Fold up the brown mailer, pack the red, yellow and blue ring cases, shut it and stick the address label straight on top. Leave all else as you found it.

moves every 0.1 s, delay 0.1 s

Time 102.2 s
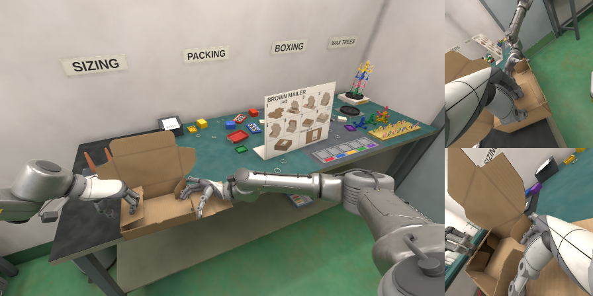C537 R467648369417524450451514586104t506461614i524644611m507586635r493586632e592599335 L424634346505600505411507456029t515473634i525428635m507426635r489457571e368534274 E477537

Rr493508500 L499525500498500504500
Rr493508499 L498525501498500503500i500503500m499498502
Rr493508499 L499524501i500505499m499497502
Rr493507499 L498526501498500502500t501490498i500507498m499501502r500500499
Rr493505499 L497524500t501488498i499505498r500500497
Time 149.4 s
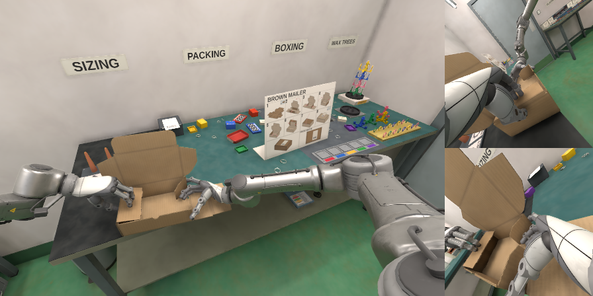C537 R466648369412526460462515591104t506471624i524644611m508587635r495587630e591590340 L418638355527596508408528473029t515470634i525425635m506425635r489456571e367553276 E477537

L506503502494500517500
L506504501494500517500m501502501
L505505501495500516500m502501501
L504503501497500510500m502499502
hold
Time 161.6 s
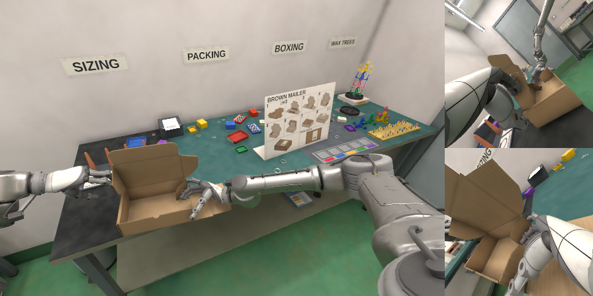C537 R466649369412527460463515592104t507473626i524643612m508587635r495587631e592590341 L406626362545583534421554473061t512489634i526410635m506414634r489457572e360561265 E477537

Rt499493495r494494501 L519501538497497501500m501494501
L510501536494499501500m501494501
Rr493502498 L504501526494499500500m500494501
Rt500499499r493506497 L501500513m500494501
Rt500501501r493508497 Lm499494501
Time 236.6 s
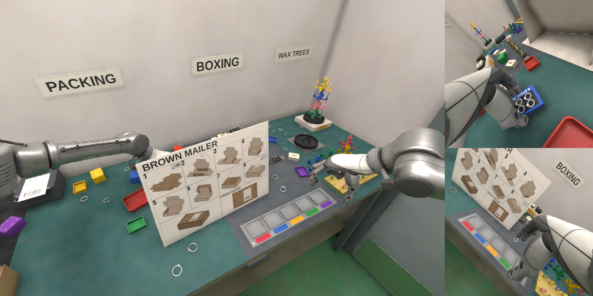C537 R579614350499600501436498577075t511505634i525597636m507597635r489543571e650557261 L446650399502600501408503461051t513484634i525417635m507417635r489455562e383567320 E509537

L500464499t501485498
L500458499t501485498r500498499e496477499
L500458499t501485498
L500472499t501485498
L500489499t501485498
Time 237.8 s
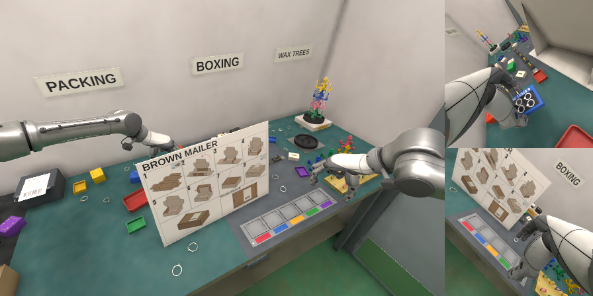C537 R579613350499600501436498577075t511505634i525597636m507597635r489543571e650557261 L446631400502600501408503461051t513484634i525417635m507417635r489453560e379556319 E509537

Lt500485498
L500499498t500485498
Lt500485498m499508499
R511499502 L495495490500497500500t500485498
R531500507500501500500 L487489477500492500500t500485498
R546499510 L480484466500488500500t500485498
R551499511501501500500 L478482461500487500500t500485498
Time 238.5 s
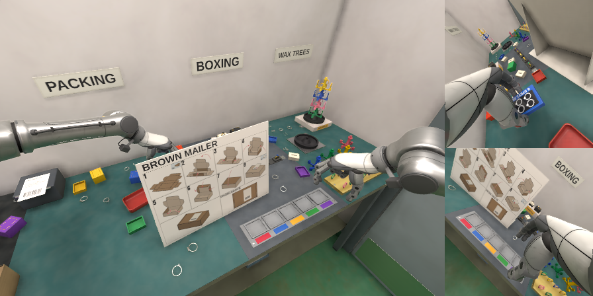C537 R587614352499600501436498577075t511505634i525597636m507597635r489543571e651555257 L443628393502600501411502454051t513484634i525417635m507417636r489453560e372550310 E509537

R551499512501501500500 L478482460500486500500t500485498
R551500513500502500500 L479484461500486500500t500485498
R551500513 L484488471500490500500t500485498
R551500513 L492494485499495500500t500485498
R551499513501502499500 Lt500485498
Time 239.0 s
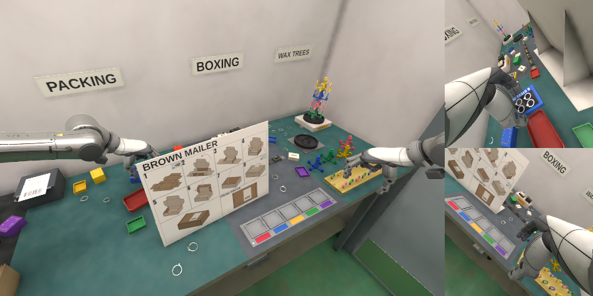C537 R614614360498600502438498578075t511505634i525597636m507597635r489543571e652553256 L433621377501600502423503436051t513484634i525417635m507417636r489453560e361541295 E509537

R551500513 Lt500485498
R540500510e497503510 Lt500485498
R519499504 Lt500485498m500508498
R504498499 Lt500485498
L499499498t500485498
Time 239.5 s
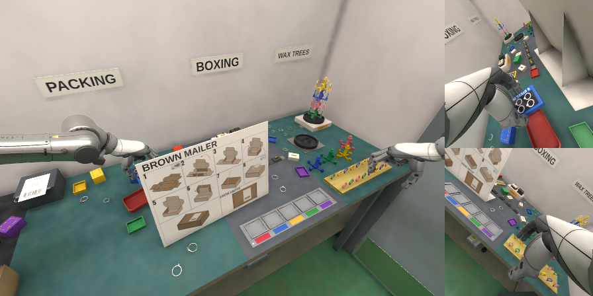C537 R632615364498600502439497579075t511505634i525597636m507597635r489543571e651555258 L433621376501600501423502436051t513484634i525417635m507417636r489453560e360542294 E509537

Lt500485498
Lt499485498
Lt499485498
L500499500t499485498i500506499
Lt499485498
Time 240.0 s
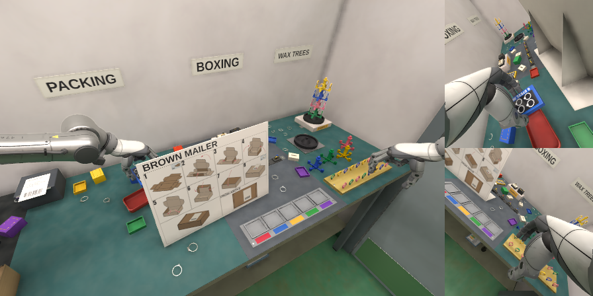C537 R632615364499600502439498579075t511505634i525597636m507597635r489543571e651555258 L433621376501600501423502436051t513484634i525417635m507417636r489453560e361542295 E509537

Lt499485498
Lt499485497
R500499499 Lt499485498
Lt499485498
Lt499485498 B500498504
Lt499485498 B500494511
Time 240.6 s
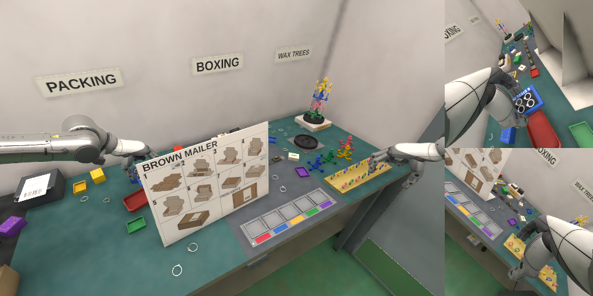C537 R632615364499600502439498579075t511505634i525597636m507597635r489543571e651555258 L433621376501600501423502436051t513484634i526417635m507417636r489453560e361542295 E509537

Lt499485498 B500489520
L501499499t499485498 B500484527
Lt499485498 B500480535
Lt499485498 B500475543
Lt499485498 B500472550
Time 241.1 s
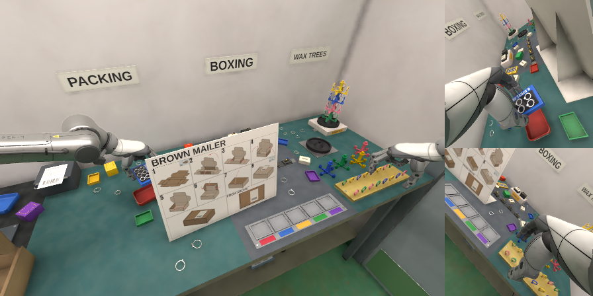C537 R632614364499600502439498579075t511505634i525597636m507597635r489543571e651555255 L433621377501600501423502436051t513484634i526417635m507417635r489453560e361542297 E509537

Lt499485498 B500468557
Lt499485498 B501465563
Lt499485498 B501461568
Lt499485498 B501459573
Lt499485498 B502456578
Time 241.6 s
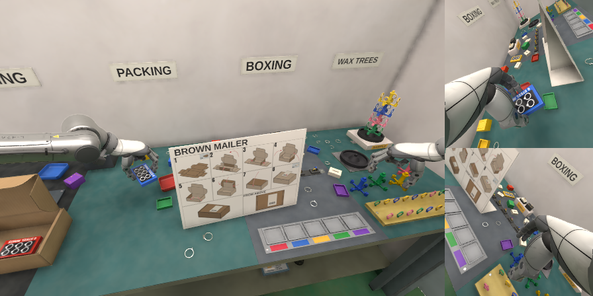C537 R632614364499600502439498579075t511505634i525597636m507597635r489543571e651555254 L433621377502600501423502436051t513484634i526417635m507417635r489453560e361542299 E509537

Lt499485498 B502455580
Lt499485498 B502453583
Lt499485498 B502452585
Lt499485498 B503451587
Lt499485498 B502451587
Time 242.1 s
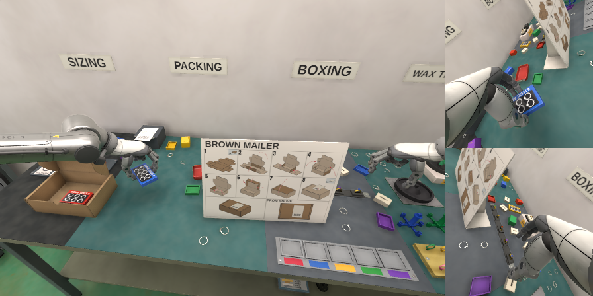C537 R632614364499600502439498579075t511505634i525597636m507597635r489543571e650555254 L433621377501600501423502436051t513484634i526417635m507417635r489453560e361542300 E509537

Lt499485498 B502451586
Lt499485498 B502452585
Lt499485498m500508498 B502454582
Lt499485498 B502455580
Lt499485498 B502457576
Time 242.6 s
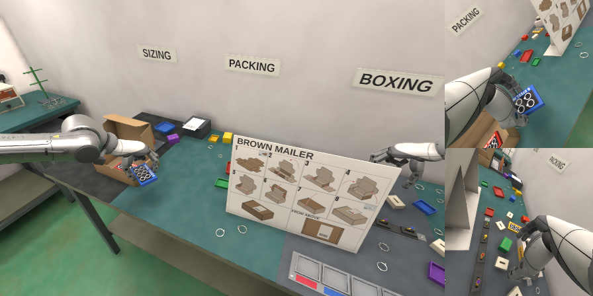C537 R632615365499600502439498579075t511505634i525597636m507597635r489543571e651555258 L433621377501600501423502436051t513484634i526417635m507417635r489453560e361542295 E509537

Lt499485498 B502460572
Lt499485498 B501463567
Lt499485498 B500466560
Lt499485498 B500469555
Lt499485498 B501473547
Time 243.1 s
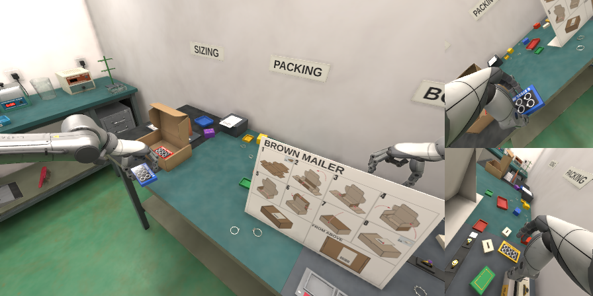C537 R632615364499600502439498579075t511505634i525597636m507597635r489543571e651555258 L433621377501600501423502436051t513484634i526417635m507417635r489453560e361542295 E509537

Lt499485498 B501478540
Lt499485498 B500482533
Lt499485498 B499486525
Lt499485498 B500490516
Lt499485498 B500495508
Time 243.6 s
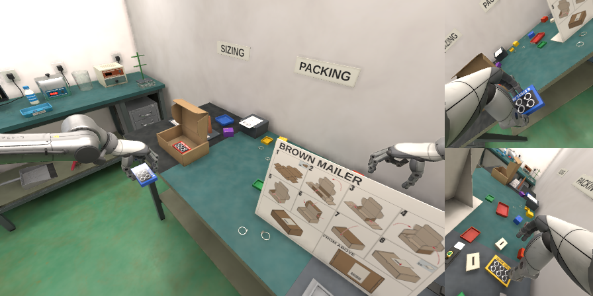C537 R632615364499600502439498579075t511505634i525597636m507597635r489543571e651555257 L433621376501600501423502436051t513484634i526417635m507417635r489453560e361542296 E509537

Lt499485498
Lt499485498
Lt499485498
Lt499485498
Lt499485498
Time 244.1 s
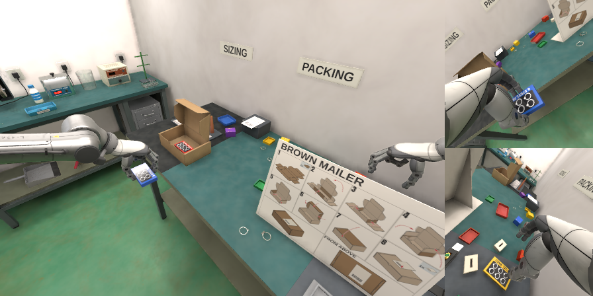C537 R632614364499600502439498579075t511505634i525597636m507597635r489543571e652555258 L433621376501600501423502436051t513484634i526417635m507417635r489453560e361542295 E509537

Lt499485498
Lt499485498
Lt499485498
Lt499485498
Lt499485498
R502505500500502500500 Lt499485498
R508525503500508500500 Lt499485498
R513544505500512500500 Lt499485498i499506500
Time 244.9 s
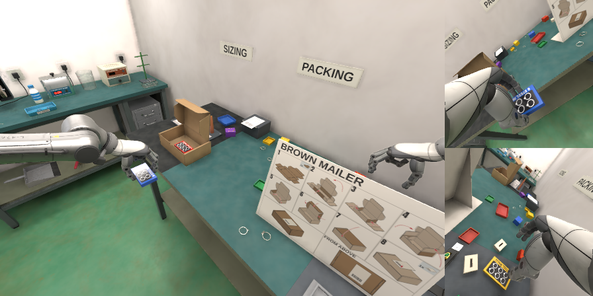C537 R633616365499600502441498581075t511505634i525597636m507597635r489543571e651556258 L433621377501600501423502436051t513484634i526417635m507417635r489453560e361542295 E509537

R513553506500512500500 Lt499485498
R511548505500510500500 Lt499485498
R505528502 Lt499485498
Lt499485498
Lt499485498
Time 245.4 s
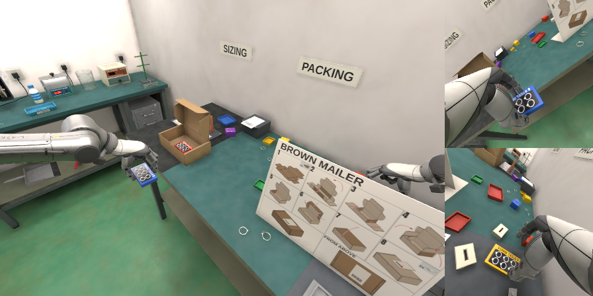C537 R638637367499600501454498589075t511505634i525597636m507597635r489543571e650565260 L433621376501600501423502436051t513484634i525417636m507417635r489453560e360542295 E509537

Lt499485498
Lt499485498
Lt499485498
R500511499 Lt499485498
R501527497e496513505 Lt499485498
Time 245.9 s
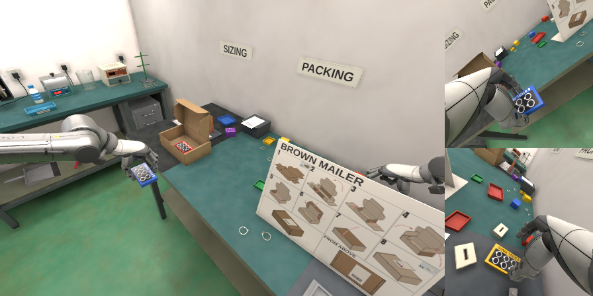C537 R638637367499600502454498589075t511505634i525597636m507597635r489543571e650565260 L433621376501600501423502436051t513484634i525417636m507417635r489453560e361542295 E509537

R501532496e496514506 Lt499485498
R500526498 Lt499485498
R500518499 Lt499485498
R500513499 Lt499485498
R499508498 Lt499485498
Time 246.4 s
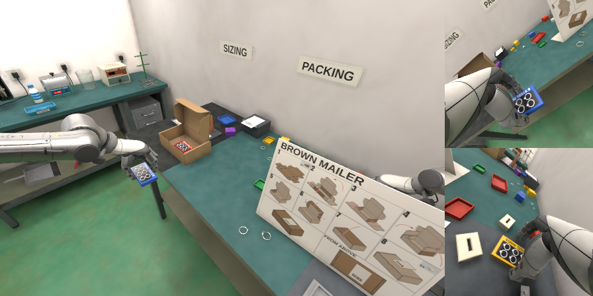C537 R638650367499600502454498589075t511505634i525597636m507597635r489543571e649571261 L433621376501600501423502436051t513484634i525417636m507417635r489453560e361541295 E509537

Lt499485498
R500500499 Lt499485498
Lt499485498
Rt500501500m500499500 Lt499485498
Rt501505500i500496500m500496500 Lt499485498
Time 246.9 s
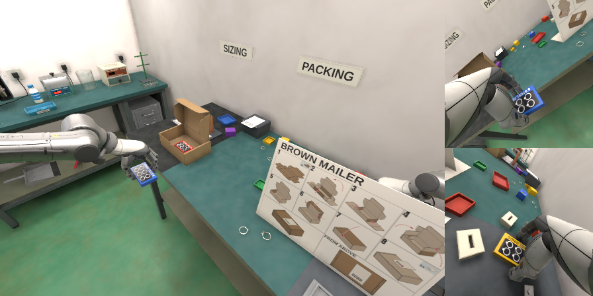C537 R638652366499600502454498589075t511505634i525597636m507597635r489543571e648572262 L433621376501600501423502436051t513484634i525417636m507417635r489453560e361541295 E509537

Rm500495500 Lt499485498
Rt501505500i500495500m500495500 Lt499485498
Rt501504500i500495500m500495500 Lt499485498
Rt501504500i500495500m500495500 Lt499485498
Rt501504500i500495500m500495500 Lt499485498
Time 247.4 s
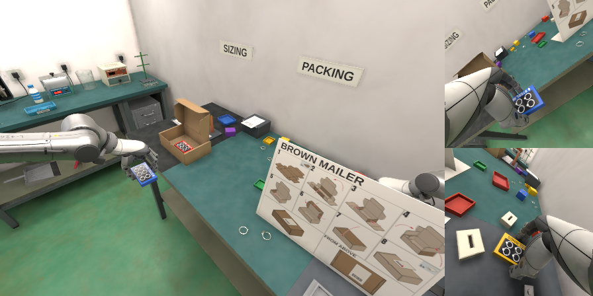C537 R638652366499600502454498589064t512511634i525591635m507591635r489543571e648572262 L433621376501600501423502436051t513484634i525417636m507417635r489453560e361541295 E509537

Rt501504500i500495500m500495500 Lt499485498
Rt501504500i500495500m500495500 Lt499485498
Rt501504500i500495500m500495500 Lt499485498
Rt500500501i500499500m499500500 Lt499485498
Rt500506500i500498500m500499500r500501499 Lt499485498
Rt501512499i500496499m500496499r500500497 Lt499485498
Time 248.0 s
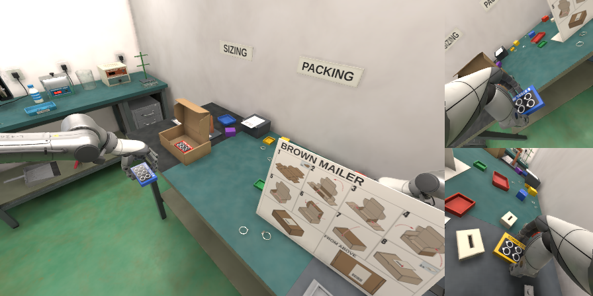C537 R638652366499600502454498589054t513514634i525584636m507584635r489543571e648572262 L433621376501600501423502436051t513484634i525417636m507417635r489453560e361541295 E509537

Rt501516498i500494499m500494499 Lt499485498
Rt501514498r500500497 Lt499485498
Rt501515498i499491499m499491498r500500497 Lt499485498
Rt501515498r500500497 Lt499485498
Rt501515498r500500497 Lt499485498
Rt501515498r500501497 Lt499485498
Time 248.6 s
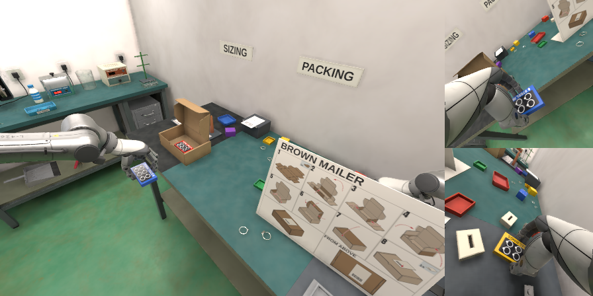C537 R638652366499600502454498589051t513517634i526583635m507584635r489543566e648572262 L433621376501600501423502436051t513484634i525417636m507417635r489453560e361541295 E509537

Rt501515498r500501497 Lt499485498
Rt501515498r500501497 Lt499485498
R499498499t501515498 Lt499485498
Rt500515498r500501498 Lt499485498
Rt500515498 Lt499485498
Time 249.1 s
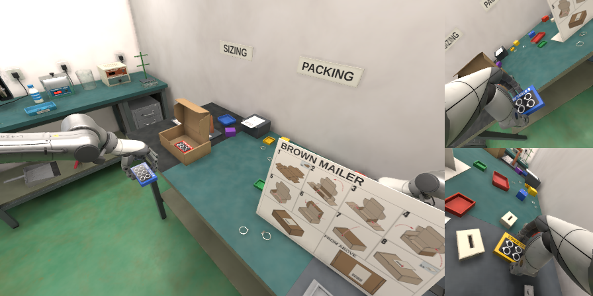C537 R638652366499600502454498589051t513517634i526583635m507583635r489545562e648572262 L433621376501600501423502436051t513484634i525417636m507417635r489453560e361541295 E509537

Rt500515497r500502499 Lt499485498
Rt500515497 Lt499485498
Rt500516497 Lt499485498
R499496499t500516498m500493499 L506499497t499485498
R499487499t500516498 L523499493500499500500t499485498
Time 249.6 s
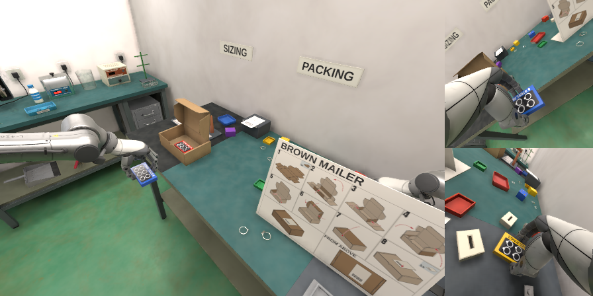C537 R638652366499600502454498589051t513516634i525583635m507583635r489547560e648572262 L433621376501600501423502436051t513484634i525417636m507417635r489453560e361541295 E509537

R500475499t500516498 L540498489500498500500t499485498
R500460499t500516498 L548498487500498500500t499485498
R500451496t500516498 L549498486501498500500t499485498
R501448489500497500500t500516498 L548498486501498499500t499485498
R502451479500494500500t500515498 L548498486500498499500t499485498
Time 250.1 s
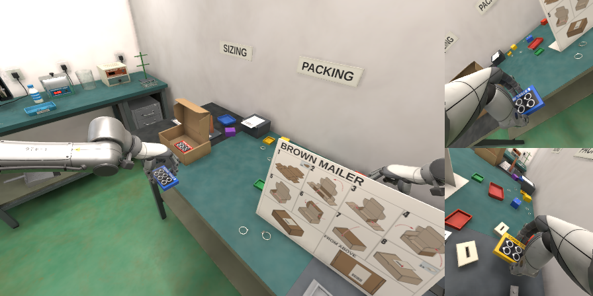C537 R638635366499600502454498589051t513516634i526583635m507583635r489547560e650564258 L454620371501600502425502433051t513484634i525417636m507417635r489453560e364547302 E509537

R504454470500491501500t500515498e507470477 L549499487500498499500t499485498e522518529
R506458464500490501500t500516498 L543498488500498500500t499485498
R507458461500489501500t500516498 L525498492t498485498
R505459461499489500500t500516498 Lt498485498
R505458461499489500500t500516498 L498499499501500499500t498485498
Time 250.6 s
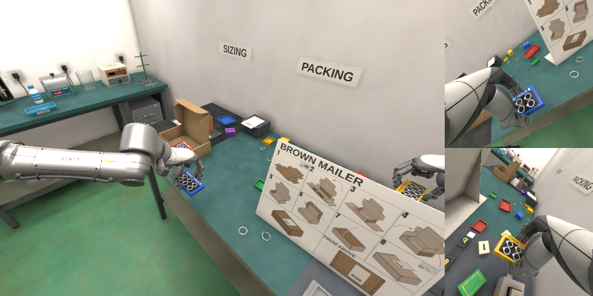C537 R641613349499600503440497580051t513516634i526583635m507583635r489547560e654549245 L473621366501600501428501431051t513484634i525417636m507417635r489453560e373556313 E509537

R504463465499490500500t500516498 Lt498485498
R502478479499494501500t499516498 Lt498485498
Rt499516498 Lt498485498
Rt499516498 Lt498485498
Rt499516498 Lt498485498
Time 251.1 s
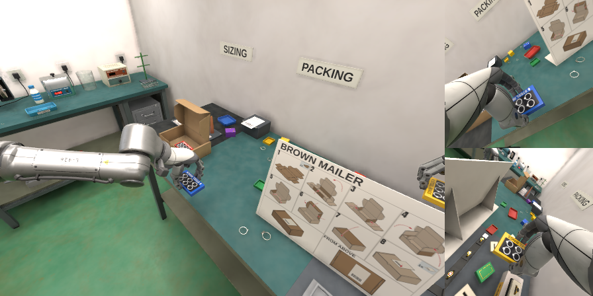C537 R643601339498600502432497573051t513516634i526583635m507583635r489547560e654540235 L473621367502600502428503431051t513484634i525417636m507417635r489453560e373556313 E509537

R499498498t499516498 L499499499t498485498
Rt499516498 Lt498485498
Rt499516498m500492498 L498499498t498485498
Rt499516498 L498499498t498485498
Rt499516497 Lt498485498
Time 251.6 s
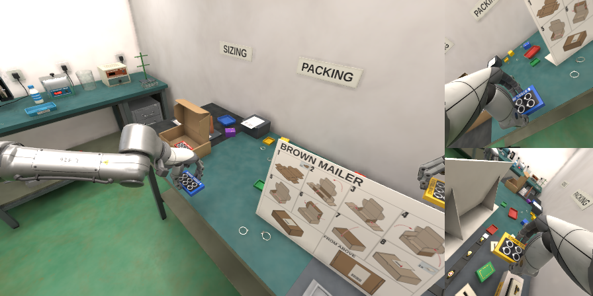C537 R643601338498600502432498573051t513516634i526583635m507583635r489547560e654540235 L473621366502600502428503431051t513484634i525417636m507417635r489453560e373556313 E509537

Rt499516497i499493499 Lt498485498
Rt499516497 Lt498485498
Rt499515498 Lt498485498
Rt499515498 Lt498485498 B498502495
Rt499516498 Lt498485498 B494508485
Rt499516498 Lt498485498 B489516470
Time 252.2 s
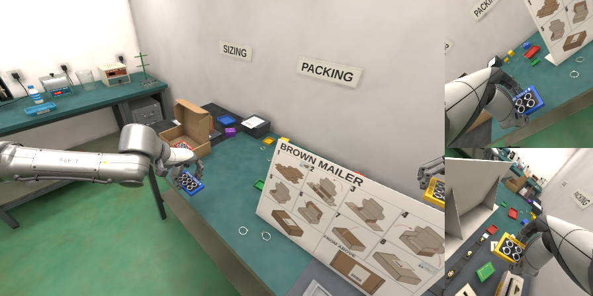C537 R643601338498600502432498573051t513516634i525583635m507583635r489547560e654540235 L473621366502600502428502431051t513484634i525417636m507417635r489453560e373556312 E509537

Rt499516498 L497498497t498485498 B484524456
Rt499516498 Lt498485498 B479531444
Rt499516498 Lt498485498i499507499 B476536435
Rt499516498 Lt498485498 B474539429
Rt499516498 Lt498485498 B473541425
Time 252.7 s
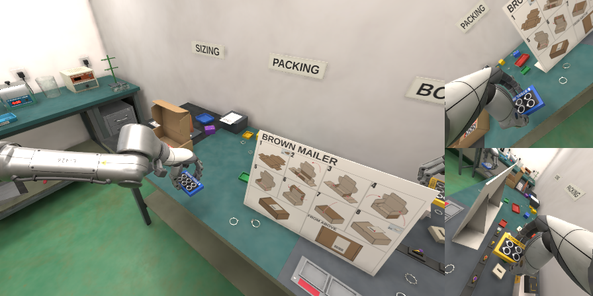C537 R642601338498600502432498573051t513516634i525583635m507583635r489547560e654539235 L472620366502600502428503431051t513484634i525417636m507417635r489453560e372556312 E509537

Rt499516497 Lt498485498 B473542423
Rt499516497 Lt498485498 B474541425
Rt498516497 Lt498485498 B475538431
Rt498515498 Lt498485498 B477533440
Rt498515498 Lt498485498 B481527449
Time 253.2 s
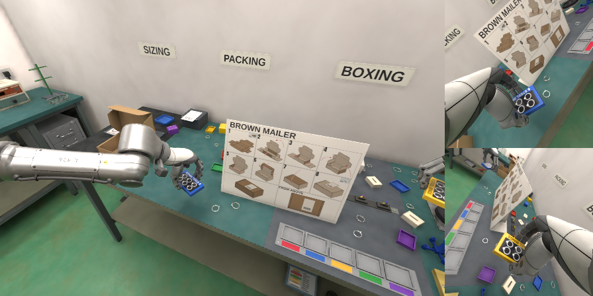C537 R643601339498600502432497573051t513516634i525583635m507583635r489547560e654540236 L473620366502600502428503431051t513484634i525417636m507417635r489453560e373556313 E509537

Rt498516498 Lt498485498 B486520462
Rt498516498 Lt498485498 B491513476
Rt498516498 Lt498485498
Rt498516498 Lt498485498
Rt498516498 Lt498485498
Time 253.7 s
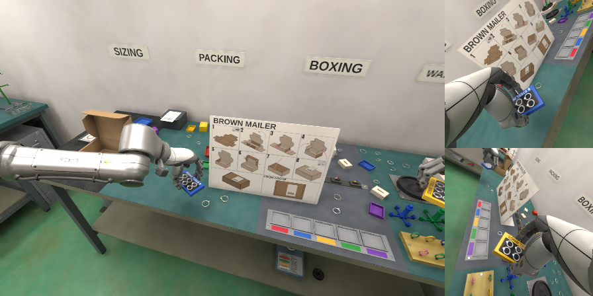C537 R643601339498600502432497573051t513516634i525583635m507583635r489547560e655540236 L473621367502600502428503431051t513484634i525417636m507417635r489453560e373556313 E509537

Rt498516498 Lt498485498
Rt498516497 Lt498485498
Rt498516497 Lt498485498
Rt498516497 Lt498485498
Rt498516498 Lt498485498
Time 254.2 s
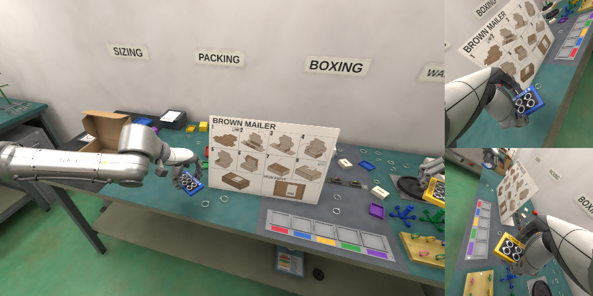C537 R643601338498600502432498573051t513516634i525583635m507583635r489547560e654540235 L473620366502600502428503431051t513484634i525417636m507417635r489453560e373556313 E509537

Rt498516498 Lt498485498
Rt498515498 Lt498485498
Rt498516498 Lt498485498
Rt498516498 Lt498485498 B500502500
Rt498516498 Lt498485498 B500506499
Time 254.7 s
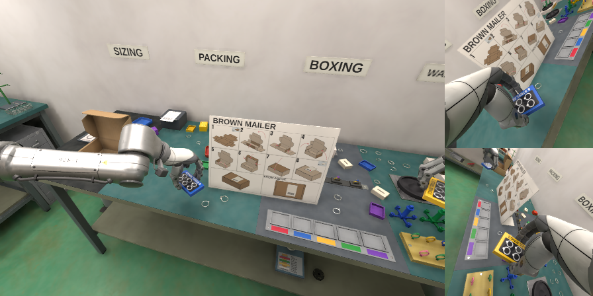C537 R643601338498600502432498573051t513516634i525583635m507583635r489547560e654540235 L473620366502600502428503431051t513484634i525417636m507417635r489453560e373556312 E509537

Rt498516497 Lt498485498 B501513499
Rt498516497 Lt498485498 B502519498
Rt498516497 Lt498485498 B502526498
Rt498515498 Lt498485498 B502532497
Rt497515498 Lt498485498 B503539496
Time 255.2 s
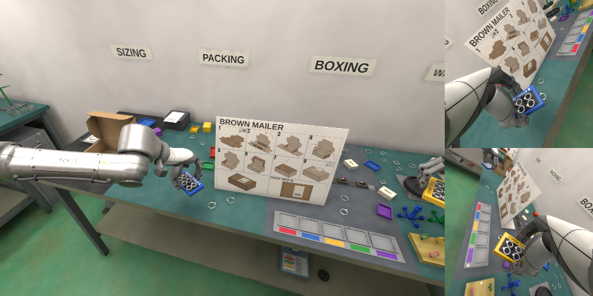C537 R642601339498600502432498573051t513516634i525583635m507583635r489547560e655540235 L472621366501600502428502431051t513484634i525417636m507417635r489453560e373556312 E509537

Rt497516498 Lt498485498 B504544495
Rt497516498 Lt498485498 B504549495
Rt497516498 Lt498485498 B504554495
Rt497516498 Lt498485498 B504558495
Rt497516497 Lt497485498 B505563494
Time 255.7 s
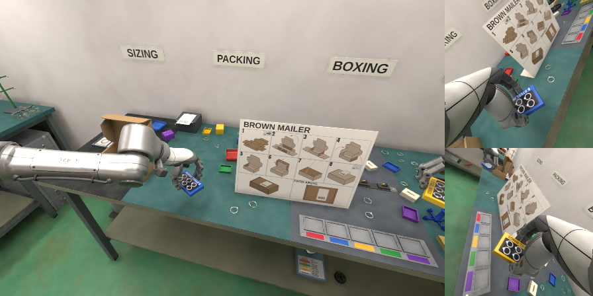C537 R642601339498600502432498573051t513516634i525583635m507583635r489547560e657540235 L472620366501600502428502431051t513484634i525417636m507417635r489453560e375556311 E509537

Rt497516497 Lt497485498 B505566494
Rt497516497 Lt497485498i500506499 B506569494
Rt497516498 Lt497485498 B506571494
Rt497516498 Lt497485498 B506574493
Rt497516498 Lt497484498 B506575492
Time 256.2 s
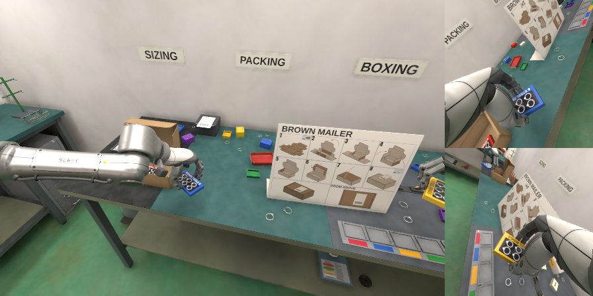C537 R643601339498600502432498573051t513516634i525583635m507583635r489547560e658540235 L473620366502600502428502431051t513484634i526417635m507417635r489453560e376556311 E509537

Rt497516498 Lt497484498 B506576492
Rt497516498 Lt497484497 B506577493
Rt497516498 Lt497485497 B506576493
Rt497516497 Lt497485497 B506575493
Rt497516497 Lt497485498 B506574493
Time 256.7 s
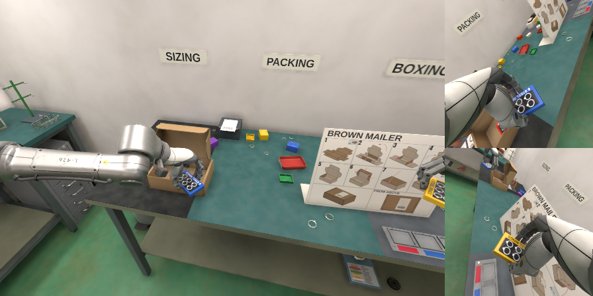C537 R643601338498600502432498573051t513516634i525583635m507583635r489547560e655540235 L473620366502600502428503431051t513484634i526417635m507417635r489453560e373556312 E509537

Rt497516497 Lt497485498 B506572493
Rt497516498 Lt497485498 B506569493
Rt497516498m500492498 Lt497485498 B505566494
Rt497516498 Lt497485498 B505562495
Rt497516498 Lt497485498 B505559495
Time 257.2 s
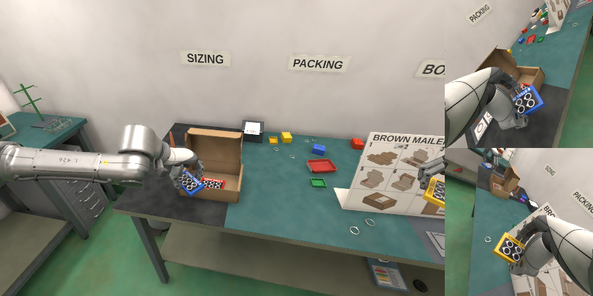C537 R643601338498600502432498573051t513516634i525583635m507583635r489547560e658540234 L473621366502600502428503431051t513484634i526417635m507417635r489453560e376556311 E509537

Rt497516497 Lt498485498 B504554494
Rt497516497 Lt498484498 B504549495
Rt496516497 Lt498485498 B503544496
Rt496516498 Lt498485498 B503538497
Rt496516498 Lt498485498 B502532497
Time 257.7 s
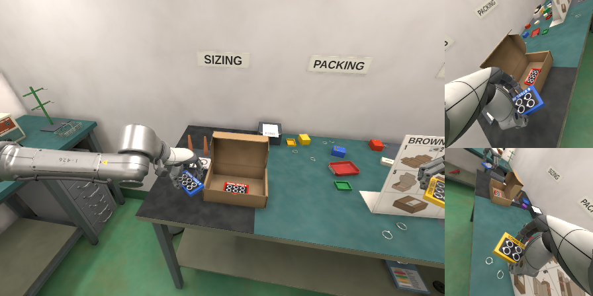C537 R643601338498600502432498573051t513516634i525583635m507583635r489547560e657540235 L473621366502600502428503431051t513484634i526417635m507417635r489453560e375556312 E509537

Rt496516498 Lt498485498 B502526497
Rt496516497 Lt498485498 B502520498
Rt496516497 Lt498485498 B501513499
Rt496516497 Lt498485498
Rt496516498 Lt498485498
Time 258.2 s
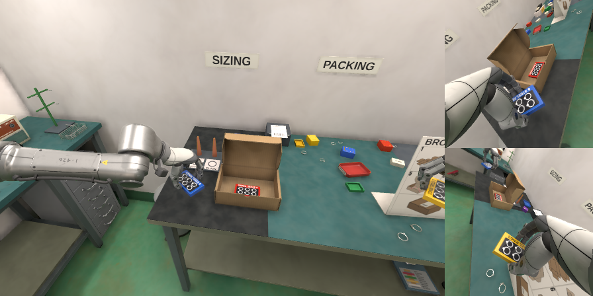C537 R643601338499600502432498573051t513516634i525583635m507583635r489547560e655540235 L473621366502600502428503431051t513484634i526417635m507417635r489453560e374556312 E509537

Rt496516498 Lt498485498
Rt496516498 Lt498485498
Rt496516498 Lt498485498
Rt496516497 Lt498485498
Rt496516497 Lt498485498
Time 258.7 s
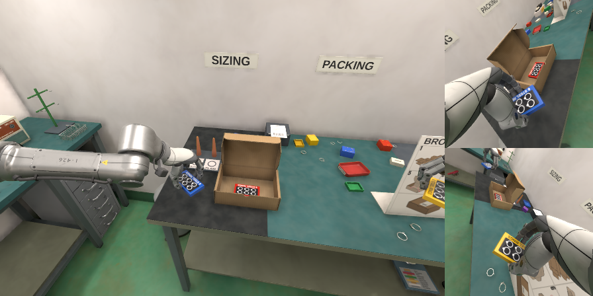C537 R643601338498600502432498573051t513516634i525583635m507583635r489547560e654540235 L473620366502600502428502431051t513484634i526417635m507417635r489453560e373556312 E509537

Rt496516497 Lt498485498
Rt496516498 Lt498485498
Rt496516498 Lt498485498
Rt496516498 Lt498485498
R492500501500501500500t496516498 Lt498485498
R474504506500503500500t496516497 Lt498485498
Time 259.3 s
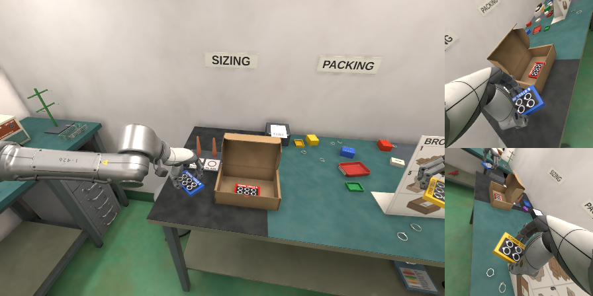C537 R643601339498600502432498573051t513516634i525583635m507583635r489547560e654540235 L473620366502600502428503431051t513484634i526417635m507417635r489453560e373556312 E509537

R456508510500506500500t496516497 Lt498485498
R447510513500507500500t496516497i500493500 Lt498485498
R446509513501507500500t496516498 Lt498485498
R447509513501507500500t496516498 Lt498485498
R446510513501507500500t496516497 Lt498485498
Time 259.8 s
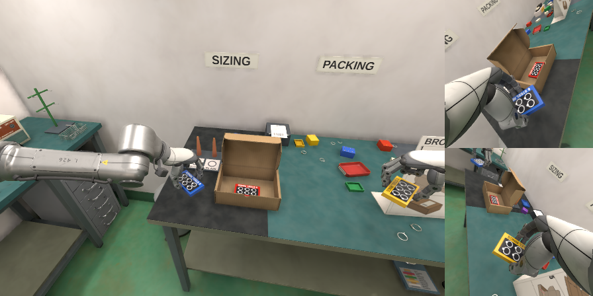C537 R617607345499600501441498581051t513516634i526583636m507583635r489547560e654544241 L473620366502600502428502431051t513484634i526417635m507417635r489453560e373556312 E509537

R446510513501507500500t496516497 Lt498485498
R447509513501507500500t496516497 Lt498485498
R447510513500507500500t496516498e492526534 Lt498485498
R447510513500507500500t496516498 Lt498485498
R447510513501507500500t496516498 Lt498485498
